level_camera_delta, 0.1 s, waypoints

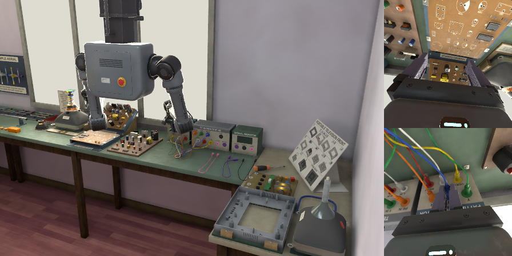R -109 778 2221, 16 92 36, -91 0 41, 12. L -635 703 2249, 16 92 36, -92 0 40, 94. Base. Camera 887, 0 33 95, 100 0 0

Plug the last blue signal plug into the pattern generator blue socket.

R502499504500501500488 L500500500 B500500500
